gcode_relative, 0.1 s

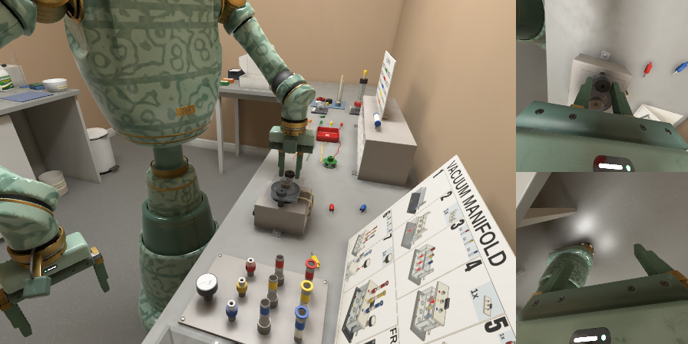R 375 -407 837, 0 0 -100, 0 -100 0, 110. L 422 134 916, 0 0 -100, 86 51 0, 33. Base. Camera 831 -399 1282, -62 62 -48, 70 71 2

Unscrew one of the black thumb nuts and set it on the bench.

T2 G91 G1 X0.1 Y0.3 Z-0.4 A-0.3 B0.0 C12.7 S23.4
